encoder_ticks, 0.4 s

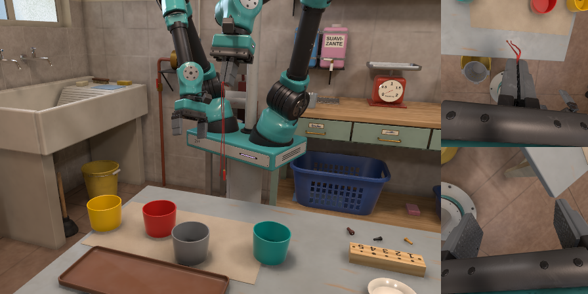R joints -34 36 134 -107 13 -130, 468 110 147, 32 29 -90, 95 -11 30, 94. L joints -7 9 112 -39 45 45, 566 340 349, 36 9 -93, 29 -96 2, 1. Camera 1200 851 454, -73 -61 -32, -65 76 1
1661,2457,3567,836,2194,567,94,1971,2152,3327,1607,2559,2558,1

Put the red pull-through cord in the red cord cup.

1661,2457,3567,836,2194,567,94,1958,2256,3192,1631,2574,2505,0
